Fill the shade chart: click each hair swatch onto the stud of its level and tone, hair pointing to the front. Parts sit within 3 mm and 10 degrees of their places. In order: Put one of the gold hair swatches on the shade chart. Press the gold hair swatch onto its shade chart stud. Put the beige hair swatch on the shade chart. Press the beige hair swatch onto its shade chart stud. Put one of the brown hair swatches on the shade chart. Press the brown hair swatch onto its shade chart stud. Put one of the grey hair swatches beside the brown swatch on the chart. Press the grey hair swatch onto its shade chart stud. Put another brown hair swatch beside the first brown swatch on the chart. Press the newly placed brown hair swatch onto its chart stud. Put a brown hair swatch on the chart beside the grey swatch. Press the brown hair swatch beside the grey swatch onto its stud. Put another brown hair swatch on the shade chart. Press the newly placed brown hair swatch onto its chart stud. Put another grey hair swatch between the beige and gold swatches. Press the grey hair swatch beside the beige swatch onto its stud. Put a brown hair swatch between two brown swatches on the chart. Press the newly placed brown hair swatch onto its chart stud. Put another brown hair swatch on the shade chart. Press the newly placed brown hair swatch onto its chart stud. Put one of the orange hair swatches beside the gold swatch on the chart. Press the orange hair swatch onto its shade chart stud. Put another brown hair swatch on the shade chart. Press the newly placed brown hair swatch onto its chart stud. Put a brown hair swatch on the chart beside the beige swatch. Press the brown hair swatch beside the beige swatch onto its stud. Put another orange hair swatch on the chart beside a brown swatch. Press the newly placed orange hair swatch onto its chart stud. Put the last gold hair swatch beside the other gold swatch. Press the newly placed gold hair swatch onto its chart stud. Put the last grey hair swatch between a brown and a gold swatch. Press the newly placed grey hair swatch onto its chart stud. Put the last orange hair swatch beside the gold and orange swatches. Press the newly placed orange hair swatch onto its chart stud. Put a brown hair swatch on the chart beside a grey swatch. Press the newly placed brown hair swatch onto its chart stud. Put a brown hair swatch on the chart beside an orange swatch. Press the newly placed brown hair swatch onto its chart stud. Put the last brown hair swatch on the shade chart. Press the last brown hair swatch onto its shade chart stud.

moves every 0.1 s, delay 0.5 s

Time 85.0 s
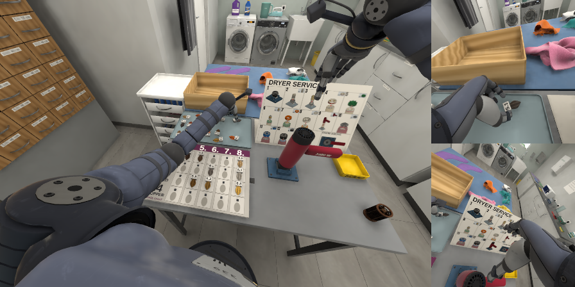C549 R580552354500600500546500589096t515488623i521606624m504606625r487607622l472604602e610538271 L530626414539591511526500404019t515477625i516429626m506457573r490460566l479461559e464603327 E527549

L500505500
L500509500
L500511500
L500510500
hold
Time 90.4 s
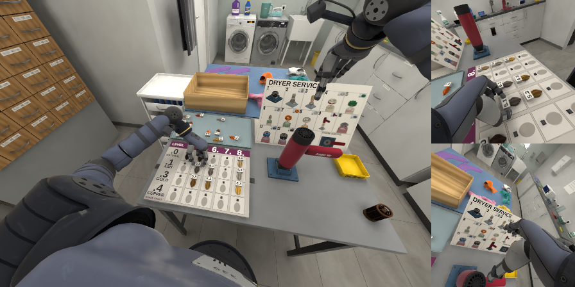C549 R580552354500600500546500589096t515488623i521606624m504606625r487607622l472604602e610538271 L484631338494591460401500515017t516475624i516431626m506456563r490457556l478458551e409602310 E527549

L510501492524500492500
L507503494518500493500m500499501r500500502l501500501
L504506498509500496500r500501501
L502508500503500499500r500501501
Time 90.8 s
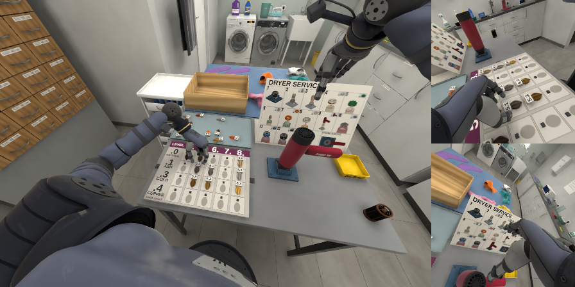C549 R580552354500600500546500589096t515488623i521606624m504606625r487607622l472604602e610538271 L485626338496593465401501515019t515477624i516429626m506457572r490459563l478460557e408601310 E527549

L501510500l500501501
L500513499
L500515500
L500516500
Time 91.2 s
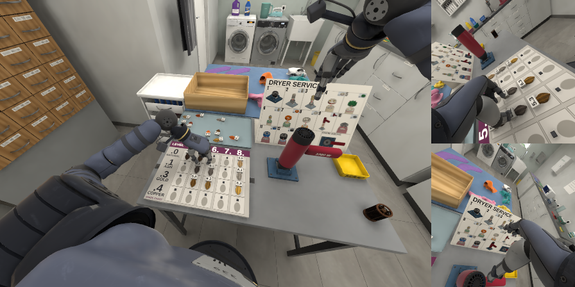C549 R580552354500600500546500589096t515488623i521606624m504606625r487607622l472604602e610538271 L490626337506600497402507516019t515477624i515429626m506457574r490459565l478460558e401601302 E527549

L500516500
Lt499500502
L501516500t500500502
hold
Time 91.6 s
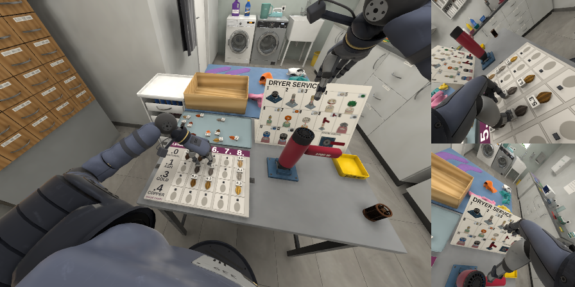C549 R580552354500600500546500589096t515488623i521606624m504606625r487607622l472604602e610538272 L490627337507600501402507517019t515477624i515430626m506456574r490460566l479461559e401601302 E527549

L501516500t500501502
L501511500
L501506500
L500502501
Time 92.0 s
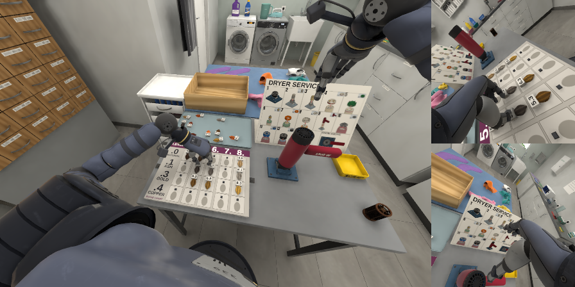C549 R580552354500600500546500589096t515488623i521606624m504606625r487607622l472604602e610538272 L490627337506600501402505516018t515476623i515430626m506456574r490460566l478461560e401601302 E527549

L500498501
L500494500
L500490500499499499500
L498489503499496500500t500500499
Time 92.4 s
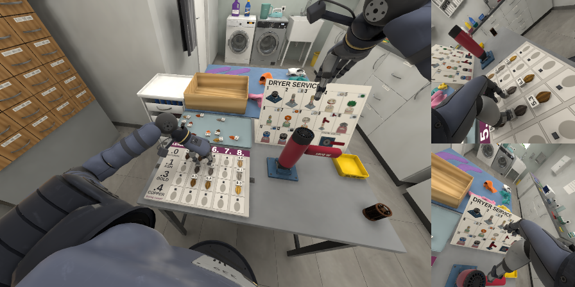C549 R580552354500600500546500589096t515488623i521606624m504606625r487607622l472604602e610538272 L490627337505600501402505517018t515476625i515430626m506456574r490460566l478461560e401601303 E527549

L496490508498493500500
L493495516496486500500
L490499523495479501500
L487500528493473501500
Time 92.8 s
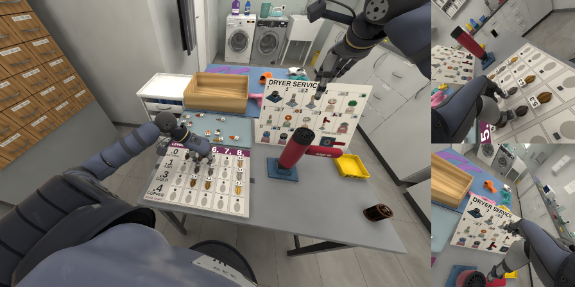C549 R580552354500600500546500589096t515488623i521606624m504606625r487607622l472604602e610538271 L490626336507600500402507517019t515477626i515430626m506456574r490460566l478461560e400600302 E527549

L486500531492470500500e498502495
L485501532493469499500
L485500533493469498500
L484500532493468497500
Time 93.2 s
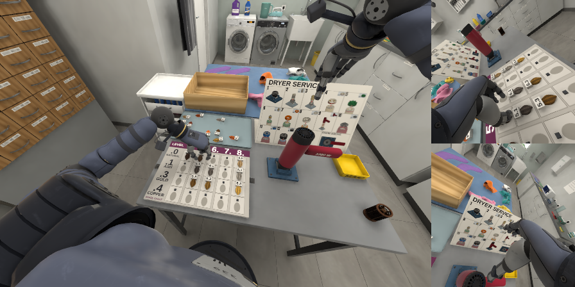C549 R580552354500600500546500589096t515488623i521606624m504606625r487607622l472604602e610538271 L489622339507600498401507508019t515477625i515430626m506456574r490460566l478461560e399599302 E527549

L483501532493468497500
L483501532494468496500
L484500532495468495500
L484501531495469494500
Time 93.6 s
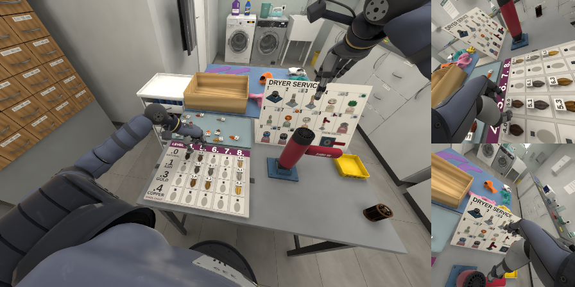C549 R580552354500600500546500589096t515488623i521606624m504606625r487607622l472604602e610538271 L482622353510599489408505461019t515477625i515430626m506456574r490460566l478461560e398599301 E527549

L484500530496469494500
L486502527497471495500e512513499
L488504523498476495500
L492508516499483496500
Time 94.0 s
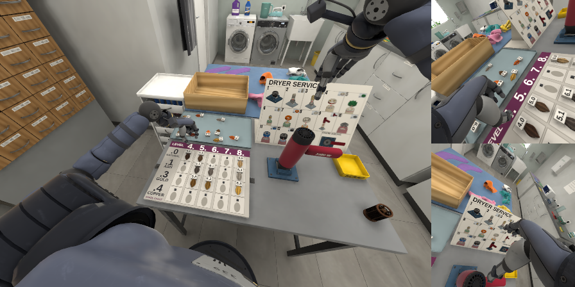C549 R580552354500600500546500589096t515488623i521606624m504606625r487607622l472604602e610538271 L475622368522597486438503422019t515477625i515430626m506456574r490460566l478461560e399600299 E527549

L496512510500489498500
L498512504
L499509501500498500500
L500504500
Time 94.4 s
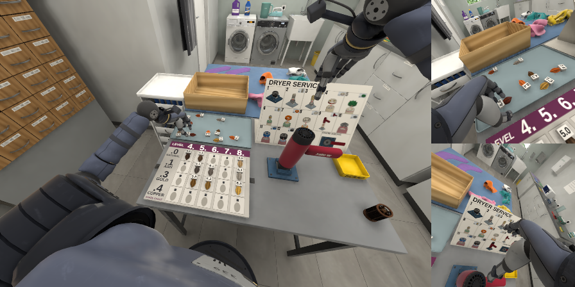C549 R580552354500600500546500589096t515488623i521606624m504606625r487607622l472604602e610538271 L469622381536593493479501402019t515477625i515430626m506456574r490460566l478461560e402605299 E527549

hold
hold
L501506500500501500500
L501511500
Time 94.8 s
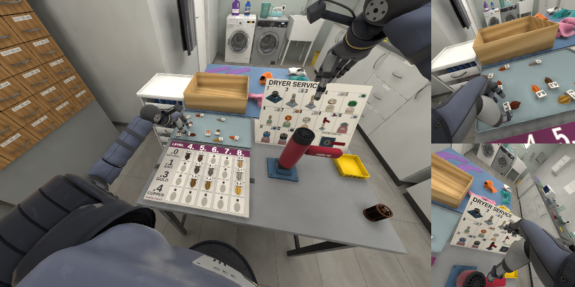C549 R580552354500600500546500589096t515488623i521606624m504606625r487607622l472604602e610538271 L467627386540592499497500400019t515477625i515430626m506456574r490460566l478461560e406609297 E527549

L500512500
L500510500
L501506499
Lt500495500i500505500
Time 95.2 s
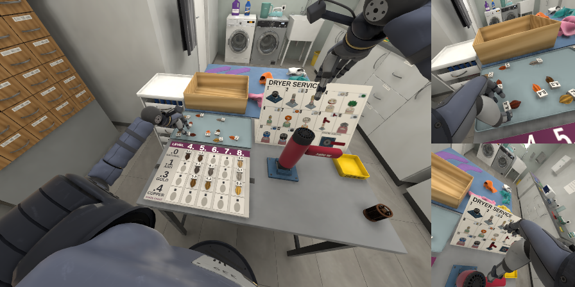C549 R580552354500600500546500589096t515488623i521606624m504606625r487607622l472604602e610538271 L467628386540592499498500400019t515477625i515430626m506456574r490460566l478461560e406609297 E527549

L500500500t500494500i500506500
L500499500i500506500
Lt500494500i501506500
L500498500t500495500i501506500
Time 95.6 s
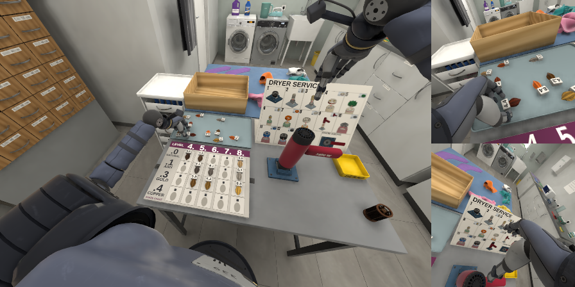C549 R580552354500600500546500589096t515488623i521606624m504606625r487607622l472604602e610538271 L467632387540592499497500400019t515477625i515430626m506456574r490460566l478461560e407610296 E527549

L500494500t500497499i501505499
L500488499500501500500t500493497i501508497m500500498r500500498l501500498
L500482494500504500500t501488496i502512496m500500497r500500497
L500478488500508499500i501511496l501499497
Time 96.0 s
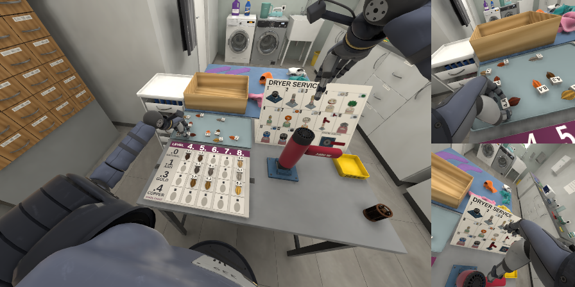C549 R580552354500600500546500589096t515488623i521606624m504606625r487607622l472604602e610538271 L467633386540592499497500400013t515473625i515434626m506456574r490460566l478461560e407611296 E527549

L499482478500515499500t501487497i501511497m500500497r500500497l501500497
L499488469500521500500t501488497m500500497r500500497
L499494461500527500500m500500497l500500498
L499498455500531500500m500500497r500500497l500500498
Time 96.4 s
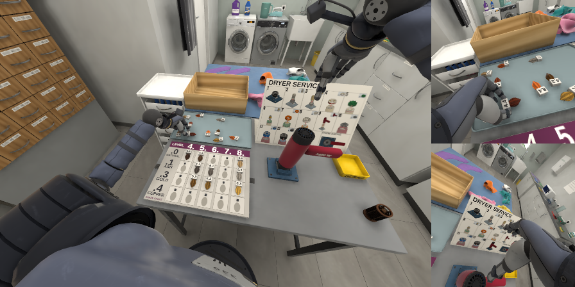C549 R580552354500600500546500589096t515488623i521606624m504606625r487607622l472604602e610538271 L467630386540592499497500400010t515472625i516437626m506456574r490460565l479461559e406610296 E527549

L499500453499532500500
L500500452499532500500m500500497r500499497l500499498e491497487
L500500452500533499500
L500500452499533499500m500500497l500499498
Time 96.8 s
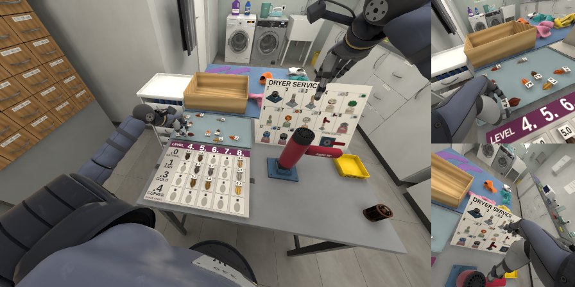C549 R580552354500600500546500589096t515488623i521606624m504606625r487607622l472604602e610538271 L467623377539591491476500403009t515471624i515437625m506456570r490460562l479461556e400605294 E527549

L500500452499533500500m500500497r499499498
L500500451499533500500
L500500451499532500500
L500501452500531500500m500499499r500498499l500499499
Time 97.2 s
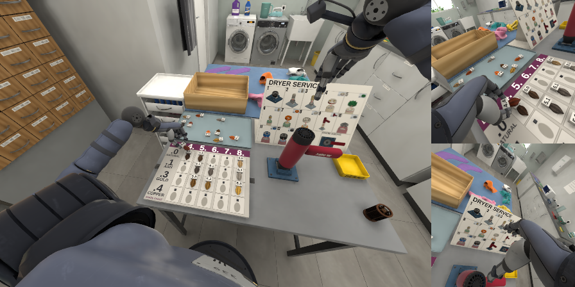C549 R580552354500600500546500589096t515488623i521606624m504606625r487607622l472604602e610538271 L466622356530592474435500424009t515471624i515437626m507456567r490460559l479461554e394601287 E527549

L500502456500529500500
L500504463499525500500
L501508473499518500500
L501512483499511500500
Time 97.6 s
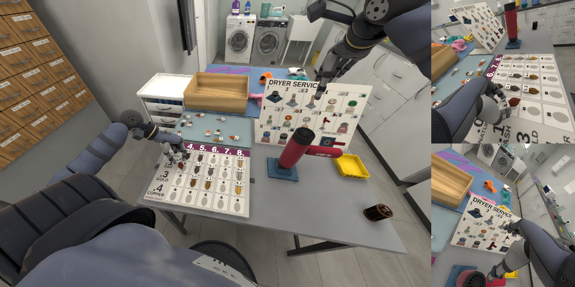C549 R580552354500600500546500589096t515488623i521606624m504606625r487607622l472604602e610538271 L465622334514592462406500465010t515471624i515437626m507456564r490459557l479460552e391600284 E527549

L500512492499505500500
L500509498
L500505499500500500500
hold
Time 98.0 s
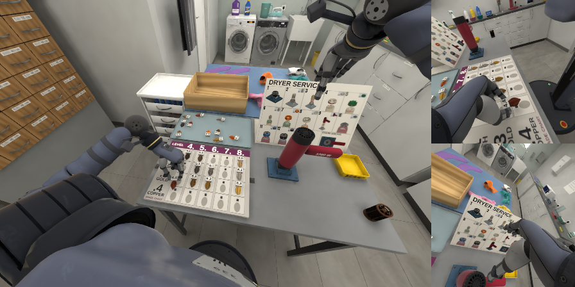C549 R580552354500600500546500589096t515488623i521606624m504606625r487607622l472604602e610538271 L465623315498592460400500507010t515471624i515437626m507455563r490457556l478459551e390598284 E527549

L500500500
hold
hold
L499502500
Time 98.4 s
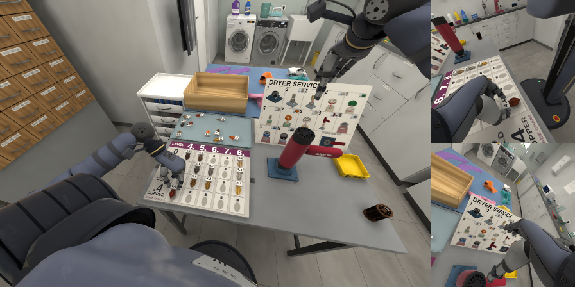C549 R580552354500600500546500589096t515488623i521606624m504606625r487607622l472604602e610538271 L465627311493591460402500517010t515471624i515437626m507455563r490457556l478459551e390598283 E527549

L499505500
L500506499
L500505499t501491498i501509498
L500504500t500497499i500503499
L500503500t500501500i500499500
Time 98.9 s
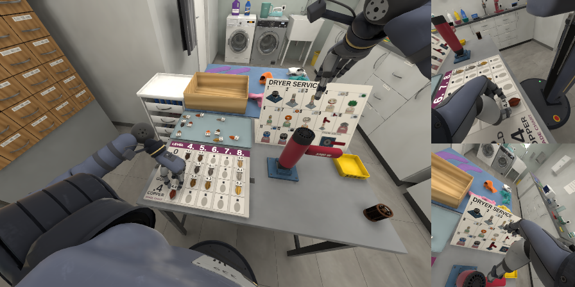C549 R580552354500600500546500589096t515488623i521606624m504606625r487607622l472604602e610538271 L465628311493591460402500517010t515471624i515437626m507455563r490457556l478459551e390599283 E527549

Lt500502500i500498500
Lt500503500i500497500
L500500500t500504500i500496500
L500498500t500506500i500494500m500501505r500502504l500501504
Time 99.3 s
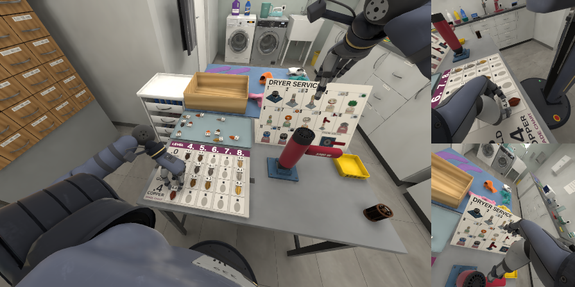C549 R580552354500600500546500589096t515488623i521606624m504606625r487607622l472604602e610538271 L464630311493591460401500517010t515471624i515436626m507455563r490457556l478459551e390599282 E527549

L500493500t500506500i500496500m500502507r500501504l500501503
L500489500t500502500m500501508r500502507l501502506
L501488499501500500500t500499500m499500506r500500504l500500503
L503489499503499499500m500500502r500500504l500500503
L508494497508499496500m500500502r500500502l500500502
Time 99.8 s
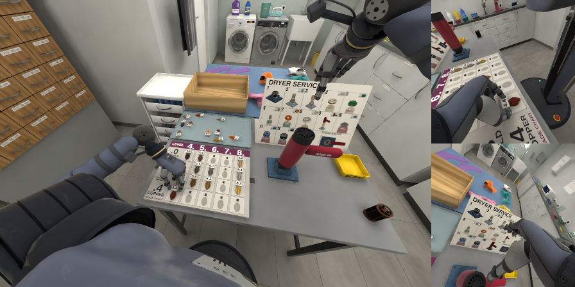C549 R580552354500600500546500589096t515488623i521606624m504606625r487607622l472604602e610538271 L464631311493591460401500517014t515473624i515434626m507455563r490457556l478459551e390599282 E527549

L512498495512500494500m500500502r500500502
L511501495512500494500
L508503497509499495500m500500502r500501501l501500501
L504506498m500500501r500501501
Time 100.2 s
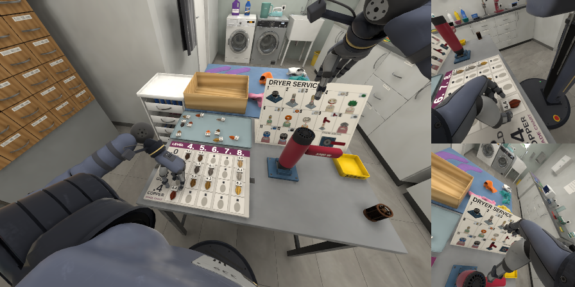C549 R580552354500600500546500589096t515488623i521606624m504606625r487607622l472604602e610538271 L465627311493592461401500517020t515478624i515429626m507457571r490459562l478460556e390598283 E527549

L501507500501500499500
L500509500r500500501l500501501
L500512499
L500513499
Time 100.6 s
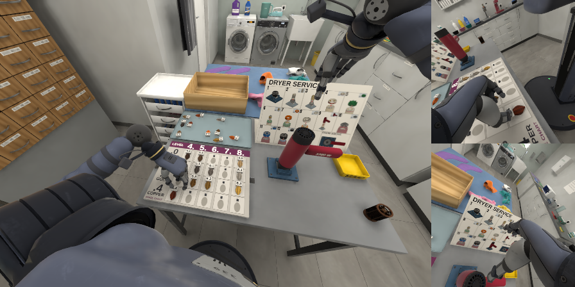C549 R580552354500600500546500589096t515488623i521606624m504606625r487607622l472604602e610538271 L469626310501597475402505517019t515477624i515429626m506457573r490459564l478460558e390601277 E527549

L500514499t498500501
L500514499499500499500
L500514499t497501502
hold
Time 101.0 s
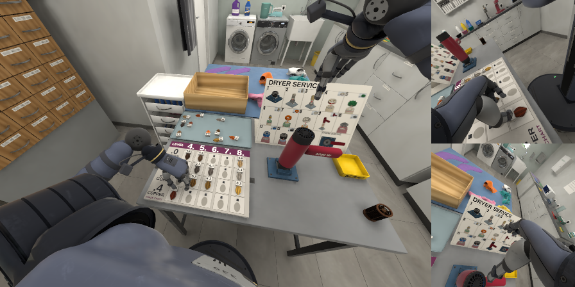C549 R580552354500600500546500589096t515488623i521606624m504606625r487607622l472604602e610538272 L470627310503598479402506516019t516476624i515429626m506457574r490460566l479461559e391602275 E527549

Lt496502502
L500513499
L500510499t495502502
L500505499
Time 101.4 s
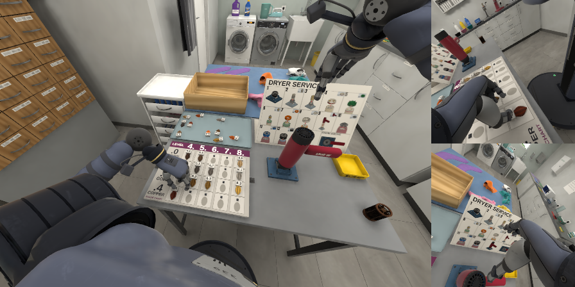C549 R580552354500600500546500589096t515488623i521606624m504606625r487607622l472604602e610538272 L470627310501598480401505517018t517476623i515429626m506457574r490460566l478461560e390602276 E527549

L500502499t495503501
L500498500
L500495500
L500491501499499499500t500501500
L501489503500496499500t502499499
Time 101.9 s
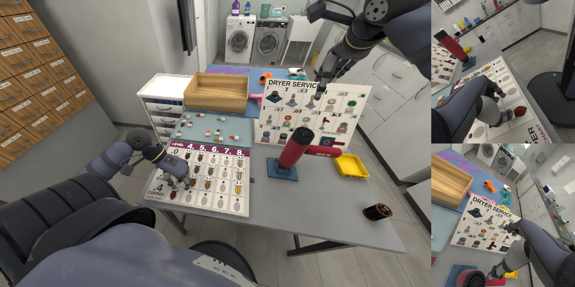C549 R580552354500600500546500589096t515488623i521606624m504606625r487607622l472604602e610538272 L470627310501598480401504517018t516476624i515429626m506457574r490460566l478461560e390602276 E527549

L502490507500492500500t503499499
L504494513500484500500t502499499
L505498519500476501500
L506500523500470501500e507511489
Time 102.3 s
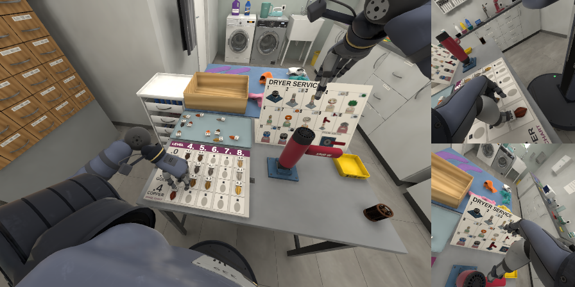C549 R580552354500600500546500589096t515488623i521606624m504606625r487607622l472604602e610538271 L470626309502598479402506517020t512478625i515429626m506457574r490460566l478461560e390602275 E527549

L507501526500467501500e509513490
L508501528500465500500e510513493
L508500528500464500500e512513497
L508500527500464501500e515515502
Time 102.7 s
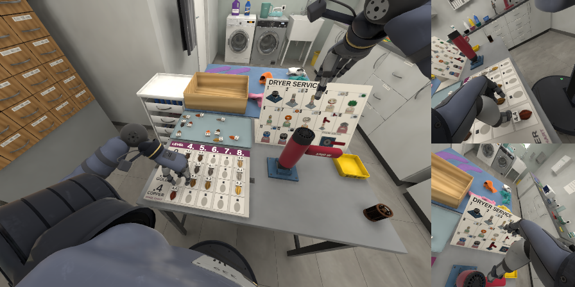C549 R580552354500600500546500589096t515488623i521606624m504606625r487607622l472604602e610538271 L471622313506598479400506503019t514477625i515429626m506457574r490460566l478461560e391602275 E527549

L508500527500465501500e518516507
L509500527500465501500e523518512
L509500527500464501500e528520517
L509500527500464501500e533521521
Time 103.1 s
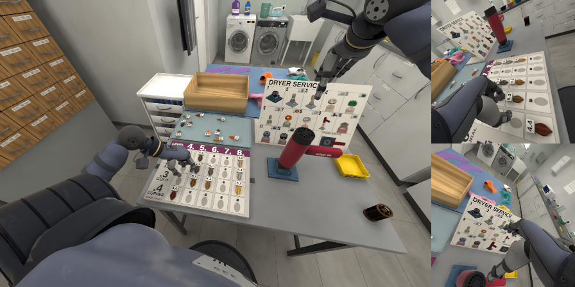C549 R580552354500600500546500589096t515488623i521606624m504606625r487607622l472604602e610538271 L474622324514598483411505455019t515477624i515429626m506457574r490460566l478461560e394607272 E527549

L509500528499464500500
L508500528499464500500
L508501528500464501500
L509500528500464501500
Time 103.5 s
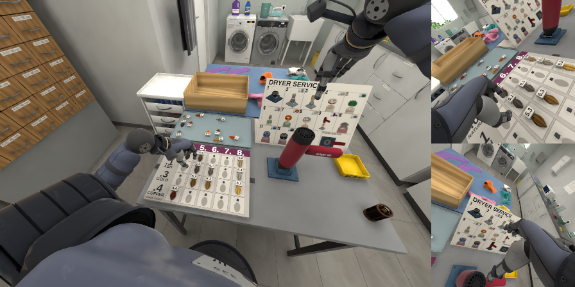C549 R580552354500600500546500589096t515488623i521606624m504606625r487607622l472604602e610538271 L478622337520598492446504416019t515477624i515429626m506457574r490460566l478461560e402614275 E527549

L509500527499465501500
L509500526499466500500
L499503501499499501500
hold
